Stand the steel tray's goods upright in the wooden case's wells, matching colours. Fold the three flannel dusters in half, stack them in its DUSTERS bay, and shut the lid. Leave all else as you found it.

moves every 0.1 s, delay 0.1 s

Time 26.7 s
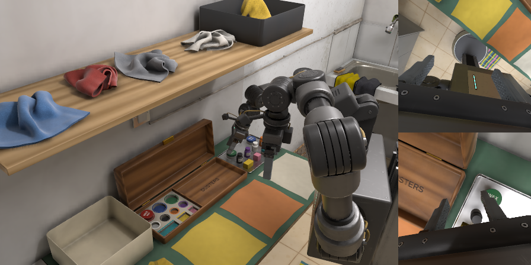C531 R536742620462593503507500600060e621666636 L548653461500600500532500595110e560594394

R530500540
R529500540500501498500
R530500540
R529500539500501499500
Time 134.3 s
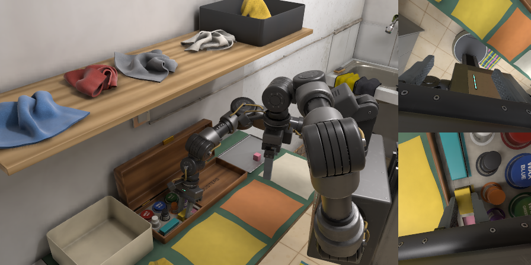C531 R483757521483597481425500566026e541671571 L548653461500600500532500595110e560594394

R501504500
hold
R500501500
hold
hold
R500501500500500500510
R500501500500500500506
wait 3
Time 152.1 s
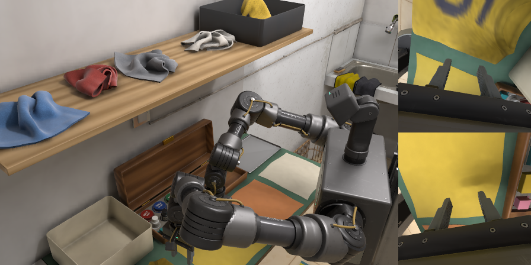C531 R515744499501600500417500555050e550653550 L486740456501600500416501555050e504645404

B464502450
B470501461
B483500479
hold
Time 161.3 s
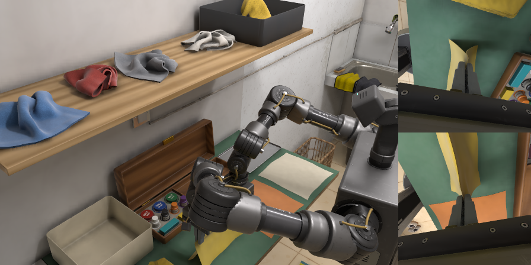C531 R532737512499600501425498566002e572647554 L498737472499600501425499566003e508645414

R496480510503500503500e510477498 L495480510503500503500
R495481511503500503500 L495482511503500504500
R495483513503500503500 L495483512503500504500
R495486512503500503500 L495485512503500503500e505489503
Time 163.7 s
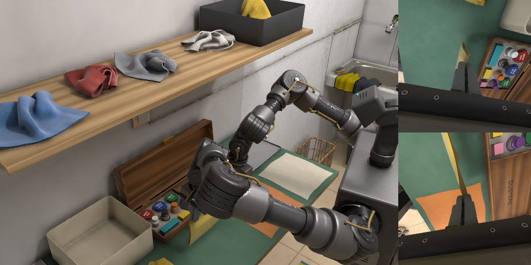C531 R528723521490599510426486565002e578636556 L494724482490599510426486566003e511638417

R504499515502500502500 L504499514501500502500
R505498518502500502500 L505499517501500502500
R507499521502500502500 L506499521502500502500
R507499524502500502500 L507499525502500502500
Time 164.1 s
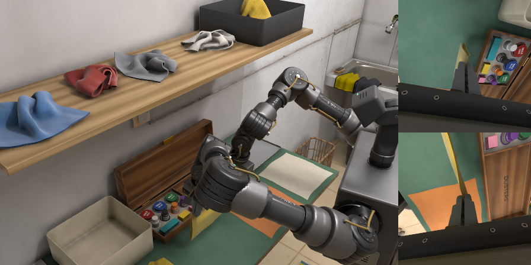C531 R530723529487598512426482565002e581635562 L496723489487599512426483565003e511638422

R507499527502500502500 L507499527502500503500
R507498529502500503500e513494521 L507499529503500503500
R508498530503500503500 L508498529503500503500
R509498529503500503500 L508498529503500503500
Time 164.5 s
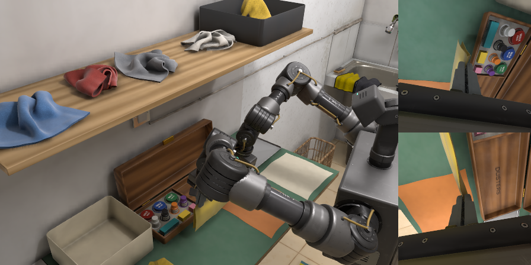C531 R533722541483597515427477564002e586633571 L499723501484598515427478564003e512637432

R508499529503500503500 L508499529503500503500
R507499530503500502500 L507499530502500503500
R507499530503500502500 L507498530502500504500
R506499530503500503500 L505498530503500504500
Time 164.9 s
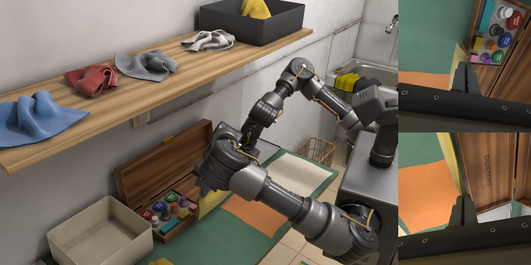C531 R536722554479596519428472563002e591633580 L502722514479596518428472564003e514637443

R505499530503500504500e516498518 L504499530504500503500
R502499530503500504500e515498517 L502499530504500503500
R500499530503500503500e513500516 L500500530503500504500
R498499531503500503500 L498500530503500504500
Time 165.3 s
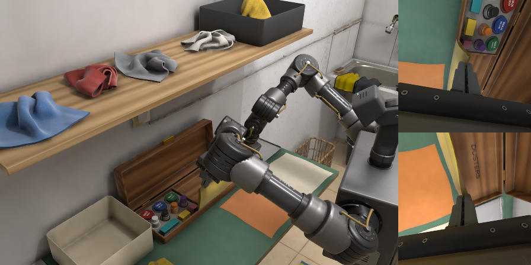C531 R537722566474594523429466562002e597633587 L503722527475594523429466562003e517639453

R496500531504500504500 L496500531503500504500
R493501530504500504500 L493500530504500504500
R491501529504500504500 L491501529504500504500
R488501528504500504500 L488502528504500504500
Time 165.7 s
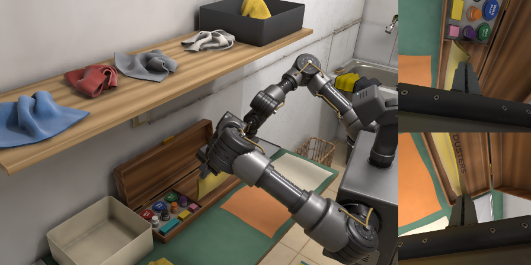C531 R534722580469591527431459560002e601635593 L500722540470591527431459560003e521641463

R486502528504500504500 L486502527504500505500
R485502527504500505500 L485502527504500505500
R484502526504500505500e501506505 L484502526504500505500
R483503524503500504500e499506503 L483502524504500504500
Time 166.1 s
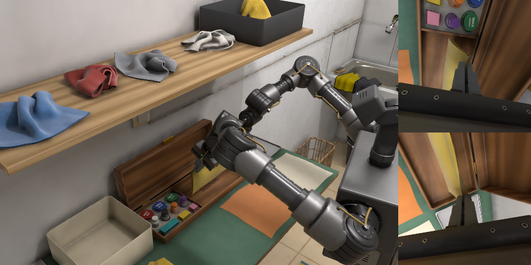C531 R528723591463587532434451557002e602638596 L494723552464588531434452558003e524646471

R483503523502500503500 L482503523503500503500
R483503520502500502500 L482504520502500502500
R483503518 L483504518502500502500
R485503515502500501500 L485504515
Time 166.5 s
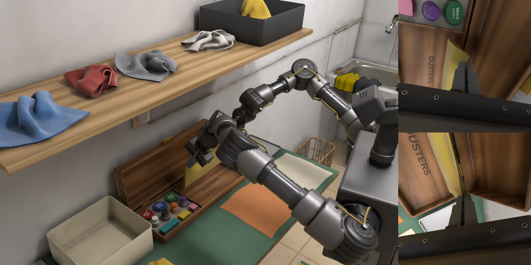C531 R520725600461586534435448556002e600642597 L486725561461586534436448556003e527652478

R487503512502500502500 L486502513501500502500
R488502510 L489502510
R490502509 L491502509501500501500
R492501507501500501500e498509503 L492502507501500501500
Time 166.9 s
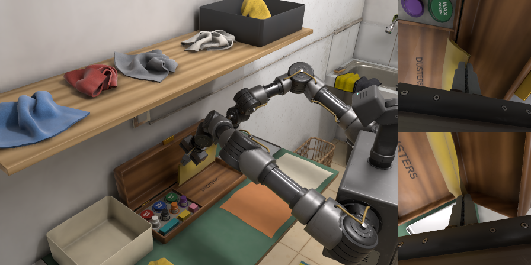C531 R515726605460584535436446555002e598644597 L482726565460585535436447556003e529655483

R494501505e499510504 L494501505
L497500503
R499499501500501501500
hold
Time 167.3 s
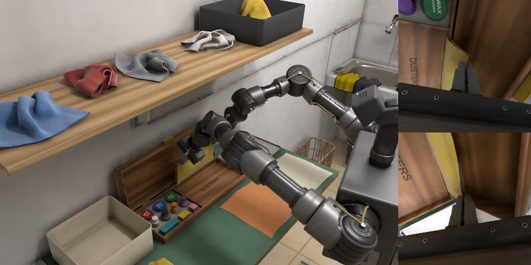C531 R513726607459584536437445555002e597648597 L479727567460584535437446556003e531658485

hold
hold
hold
hold
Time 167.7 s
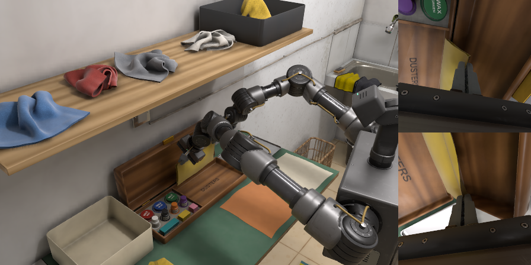C531 R513726607459584536437445555002e597648597 L480727567459584536437446556003e531658485

hold
hold
hold
hold
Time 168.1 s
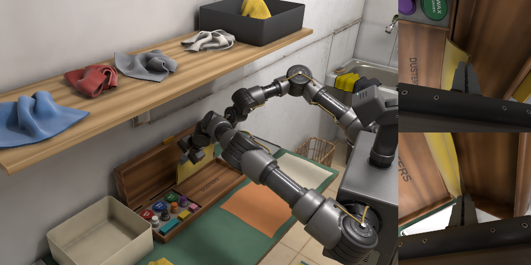C531 R513726606459584536437445555002e597648597 L480726567459584536437446556003e531658485

hold
hold
hold
hold
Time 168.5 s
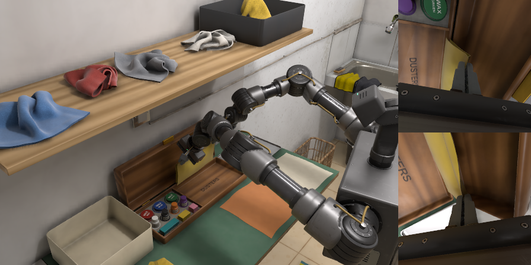C531 R513726607459584536437445555002e597648597 L480726567459584536437446556003e531658485

hold
hold
R502503499 L501503499
R503506498 L502506498
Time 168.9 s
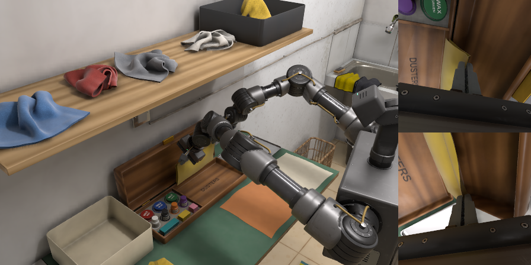C531 R514726606459584536437445555002e597648598 L480727567459584536437446556003e531658485

R503509497 L502509497501500500500
R503511497 L502511497
R503512498 L502512497
R503512499 L502511498
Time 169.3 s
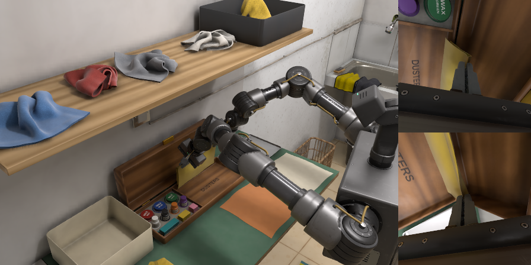C531 R515731605459584536437445555002e597650599 L481731566459584536437446555003e528660483

R503511498 L503510498
R503510497 L504510496
R505509495 L505509494
R507508494 L507508493
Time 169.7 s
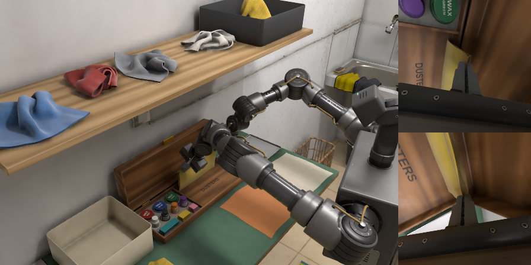C531 R516736604459584536437445555002e597653599 L482736564459584536437446555003e526661482

R508507493 L508507493
R509507493 L508507493
R509508493 L508508493
R508509493 L508508493
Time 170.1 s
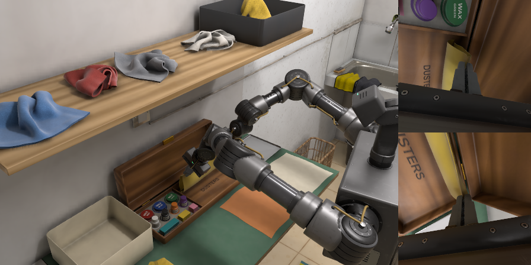C531 R520739601459584536437445555002e597654601 L486739562459584536437445555003e524661479

R508509493 L508508492
R508508493e500500500 L508508492
R508508493 L507509493
R507508493 L507509493
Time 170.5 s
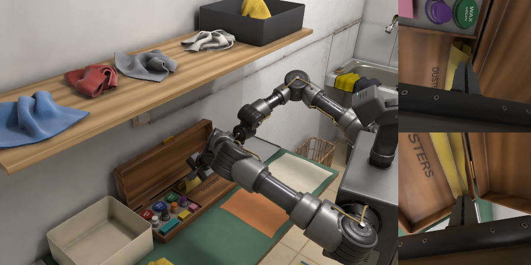C531 R523742598459584536437445555002e597655601 L489743559459584536437446555003e522661476

R507510494 L507509493
R508509494 L507509494
R508509494 L507509494
R508509493 L508509494
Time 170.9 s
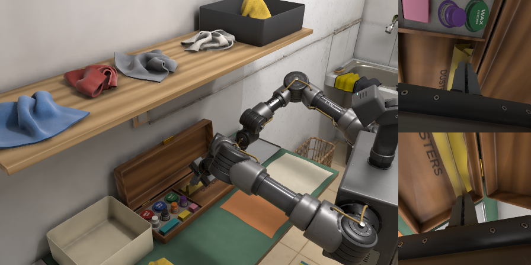C531 R526747595459584536437445555002e597657601 L492747556460584536437446555003e521662475

R507509494 L507509493
R507509494 L507509493
R507510494 L506509494e499500498
R507509494 L507510494
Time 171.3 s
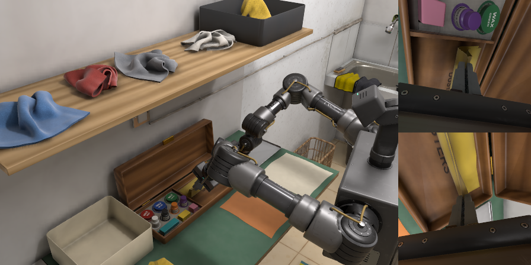C531 R529751593459584536437445555002e596659601 L495751553460584536437446555003e520663474

R507509494 L507509494
R507510494 L507509493
R507510493 L507510493
R507510493 L506510494
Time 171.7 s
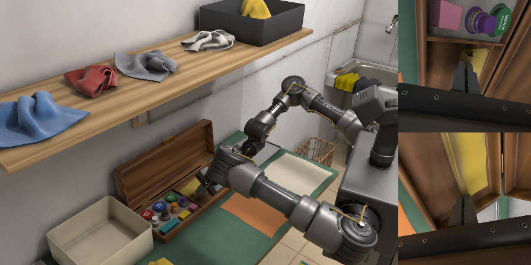C531 R532755590459584536437445555002e595661601 L498755551459584536437446555003e519665473

R506509495 L506510495
R506509495e497503498 L505509495
R504508496e497502498 L505507496
R503506497 L503506497
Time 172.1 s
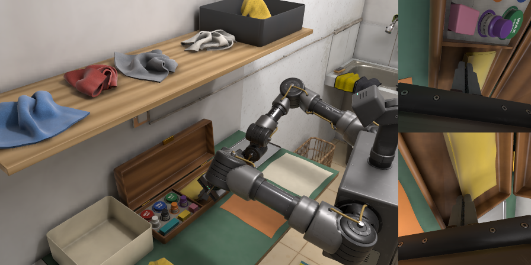C531 R535759588459584536437445555002e594663601 L500759549459584536437446555003e518667473

L502503498
R501501500 L501501499
hold
hold
R500500500500500500511 L500500500500500500511
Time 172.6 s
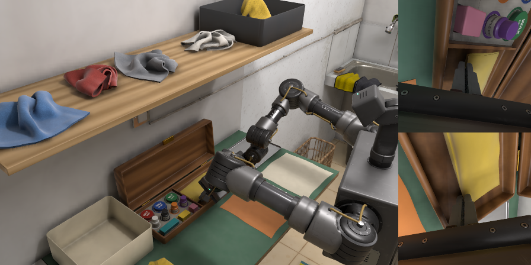C531 R535760588459584536437445555002e594664601 L501759548459584536437446555003e518667473

hold
hold
hold
R500499499
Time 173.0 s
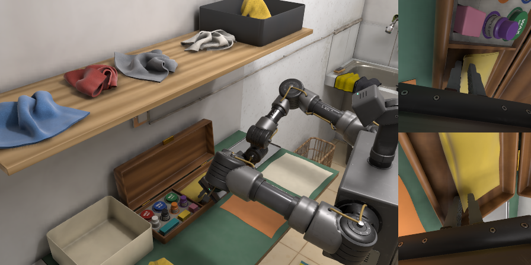C531 R535760588459584536437445555013e594664601 L501760548460584536437446555014e518667473

R501497498 L501497498
R503494497 L503494497
R505491496 L504491496
R506488495 L506488495
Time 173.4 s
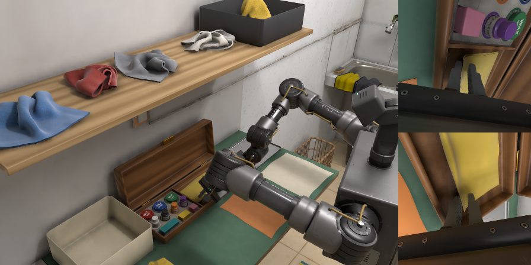C531 R536758587459584536437445555013e594662601 L502758547460584536437446555014e518665472

R507485494 L507485494
R508483493499500499500 L507483493
R508482492498500497500 L508482493498500498500
R508482493496500496500 L509482493496500496500
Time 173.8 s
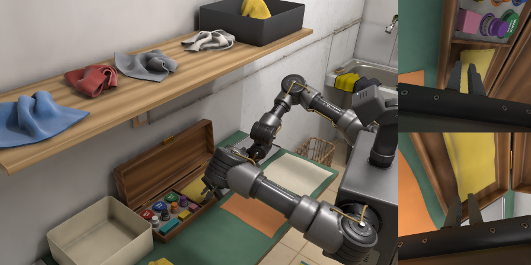C531 R539752584460584535437446556013e596656600 L504751545460584536437446555014e518659470

R508484494496500495500 L508483494495500495500
R508485494496500495500 L508486494495500495500
R509488494496500495500e506486499 L509488494496500496500
R509491494497500496537 L510491493497500496537
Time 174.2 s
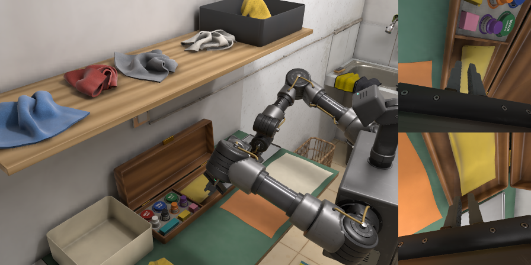C531 R543745582466589530433454559013e599650601 L508745542466589530433454559014e519654469

R509495494497500496500 L509494494496500496500
R508497495496500496500 L508497495496499496500
R508498496496500496500 L508499497496500496500
R508499496496500495500 L508499497496500495500
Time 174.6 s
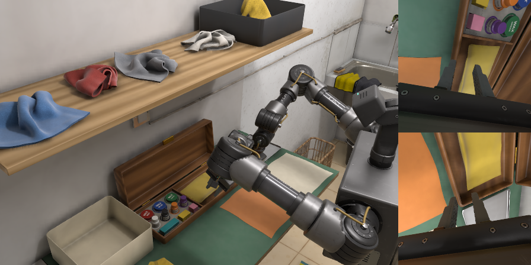C531 R546743579471592525431461561042e601648601 L512743540471592526430461560048e520652469

R510500495495500495500 L509499495495500495500
R511500494495500495500 L511500493495500495500
R514501493495500494500 L514501494495500494500
R516502493494500493500 L516502493494500493500
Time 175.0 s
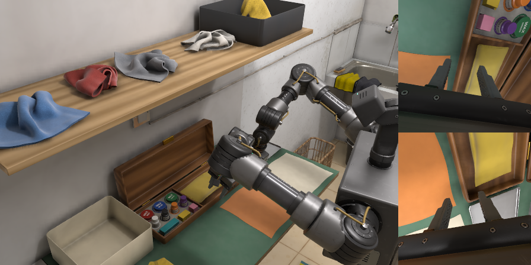C531 R551742577478596519428471563050e603648603 L516742538478596519428471563051e521651470

R516502492493500493500 L517502492494500493500
R517502492493500493500 L517502492494500493500
R516501492494500493500 L516502492494500493500
R515501492495500493500 L515502493494500494500
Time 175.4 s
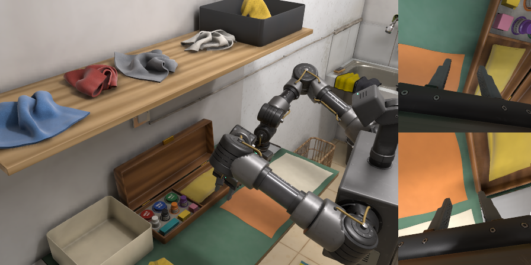C531 R558743574488599510426485565050e606649605 L524743534488599511426484565051e521652471

R513501493495500494500 L513501494495500494500
R511501495496500495500e504499502 L511501495496500495500
R510501496496500496500e503498501 L510501496496500496500
R508501496497500497500e502500501 L508500496497500497500
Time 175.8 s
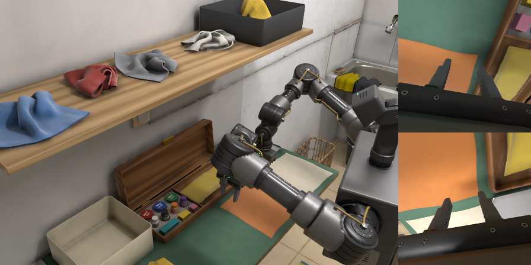C531 R563744571496600503425495566050e607649606 L529744532496600504425495566051e522652473

R507500497498500497500 L506500497498500497500
R505500498498500498500 L505501497498500498500
R502500499499500499500
hold
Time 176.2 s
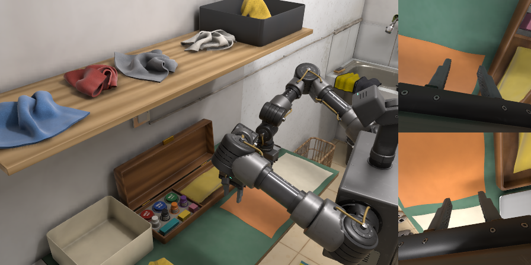C531 R566744570500600500425500566050e608649607 L531744531500600501425499566051e523653474

hold
hold
R499500499 L500499499
L499499498 B500500498
R499499498 L499500498 B500500496
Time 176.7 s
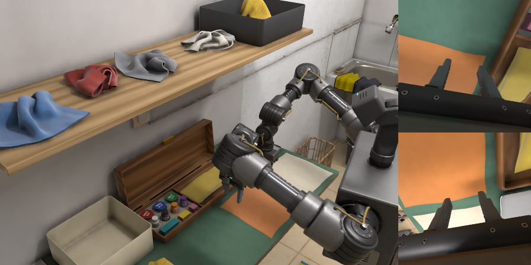C531 R566744570500600500425500566050e608649607 L532744531500600500425499566051e523652473

R498499498500499500500 L499500498500499500500 B500500493
R497500498 L499500497 B500500491
R496500497500499500500 L497500496500499500500 B500500489
R494500496500498500500 L496500494500498500500 B500500487
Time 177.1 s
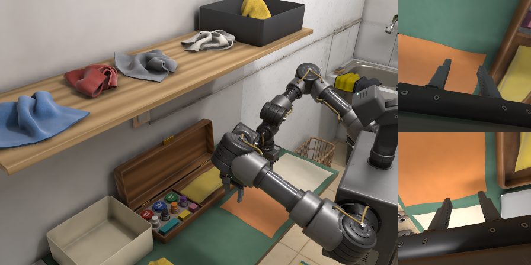C531 R567744571500600500425500567050e610649607 L532744532500600500425499567051e522653475

R493500494500498500500 L495500492500498500500 B500500486
R492500493500498500500 L495500490500498500500 B500500484
R490500492500497500500 L494500489500497500500 B500500483
R489500492500497500500 L493499488500497500500 B500500481
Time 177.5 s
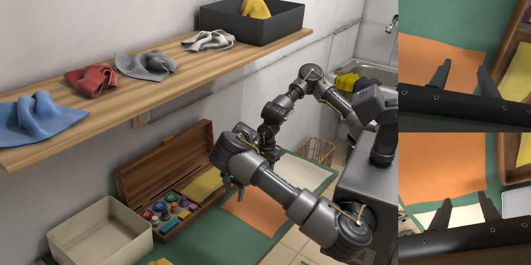C531 R568744572500600500426500568050e613650606 L533744533500600501426499568051e519652477

R488500491500497500500 L492500487500497500500 B500500480
R487499491500496500500 L492500486500496500500 B500500479
R486499490500496500500 L492500485500496500500 B500500478
R485500489500496500500 L491499484500496500500 B500500477
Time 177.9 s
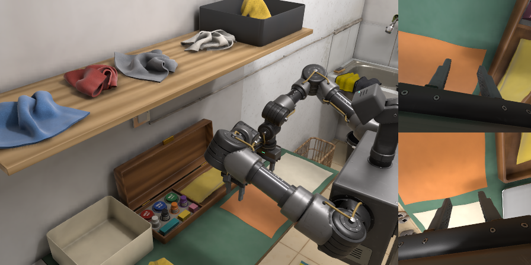C531 R569744573500600500427500568050e616650604 L534744534500600501427499568051e516652480

R484500488500496500500 L490500483500496500500e491496485 B499500476
R483500488500495501500 L490500483499495500500 B499500476
R484500488500495501500 L490500482499495500500 B500500476
R484500488500495500500e484498487 L489500482500495499500 B500500476
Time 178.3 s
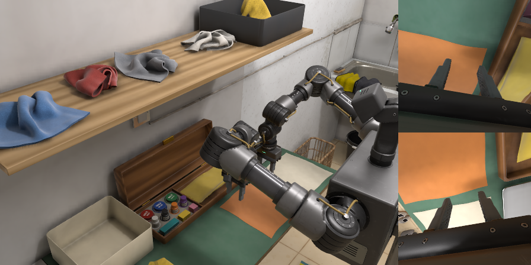C531 R570744573500600500427500568050e619650601 L534744535500600500427500568051e513651482

R482500488500495500500e483497486 L488500482500495499500 B500500477
R482499487500496500500 L489500481500495500500 B500500477
R483500487500496500500 L489499482500496501500 B500500477
R484500488500495500500 L490500483500496500500 B500500478
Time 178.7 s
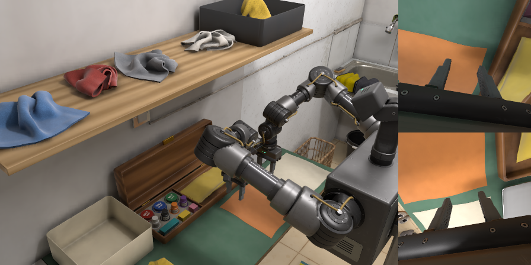C531 R570744573500600500427500569050e621650597 L534744535500600500427500568051e509651484

R484500489500495500500 L490500483500495500500 B500500479
R484500489500496500500 L490500483500496500500 B500500481
R484500489500496501500 L490500484500496500500 B500500482
R485499489500496501500 L491500485500496500500 B500500483
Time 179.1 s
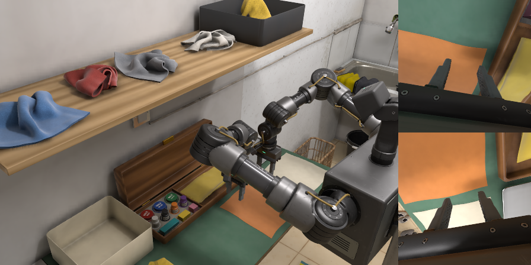C531 R569744573501600500427500568050e622650593 L533744535500600501427499568051e505651485

R488499491500496500500 L492499486499496500500 B500500485
R489500492500497500500 L493499487499497500500 B500500486
R489500492500497500500 L493500488500497500500 B499500488
R490500493500497500500 L494500489500497500500 B499500490
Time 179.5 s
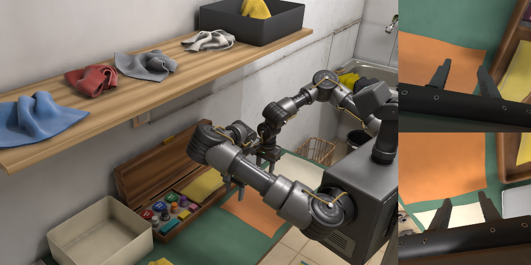C531 R568744572500600500426500568050e622651590 L533744534500600500426500568051e503651486

R491500493500498500500 L495500490500498500500 B500500493
R493500495500498500500 L495500492500498500500 B500500495
R494500496 L496500494500498500500 B500500497
R496500497500499500500 L497500496
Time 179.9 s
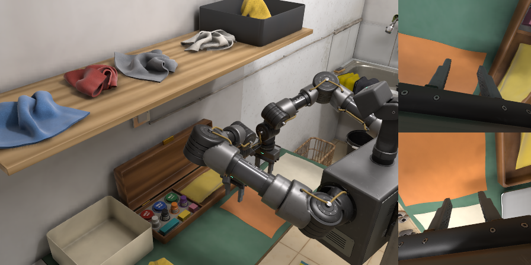C531 R567744571501600500425500567050e621651588 L532744532500600500425500566051e501652484

R497500497500499501500 L498500497500499500500
R498500498 L499500497
R498500499 L499500498
hold
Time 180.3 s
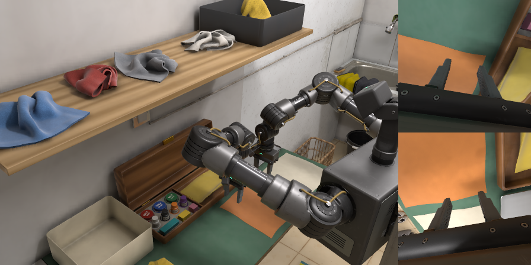C531 R566744570500600500425500566050e621651587 L531744531500600500425500566051e500652483

hold
hold
R503502499 L503502499
R506504497 L506504497
